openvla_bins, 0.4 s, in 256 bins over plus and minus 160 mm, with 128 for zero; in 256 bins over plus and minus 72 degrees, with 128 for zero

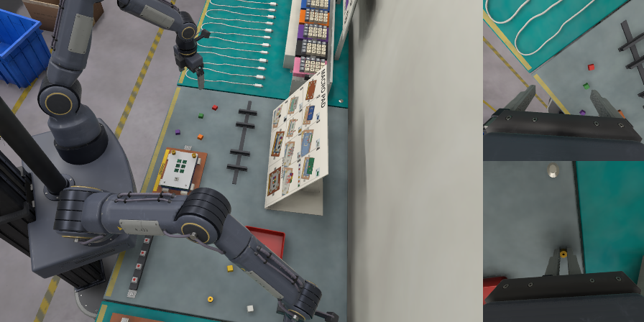R 134 434 1025, -3 53 85, -23 82 -52, 13. L -185 -310 1352, -2 53 85, 66 64 -39, 110. Base. Camera 1912, 2 -53 -85

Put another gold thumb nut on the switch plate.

123 95 92 129 122 118 1 128 128 128 128 128 128 254 128 128 128
